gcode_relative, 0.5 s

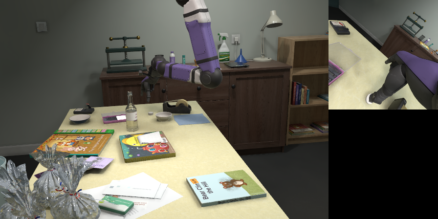R 199 -272 90, 16 1 -99, 25 -97 3, 64, tips 15 -10 122, 15 103 119, 6 36 87, -9 31 78, -19 32 70. Base. Camera 270 1517 541, -9 -95 -28, -99 11 -4

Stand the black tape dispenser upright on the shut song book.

G91 G1 X-106.5 Y18.3 Z12.0 A1.3 B-0.8 C-20.1 S64.1
